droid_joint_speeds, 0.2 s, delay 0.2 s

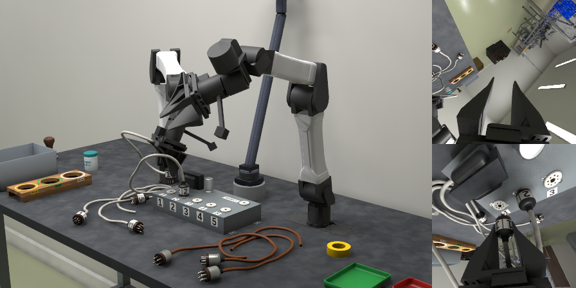R joints 56 -7 113 68 116 76, 232 -105 115, 42 -15 -90, 37 93 1, 31. L joints 1 10 64 51 42 -86, 521 194 362, 53 -75 -38, 61 4 79, 39. Camera 1539 1267 692, -71 -65 -25, -67 74 -2

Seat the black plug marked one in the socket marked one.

[0.00, 0.00, 0.00, 0.00, 0.00, 0.00, 0.72, 0.00, 0.00, 0.00, 0.00, 0.00, 0.00, 0.49]
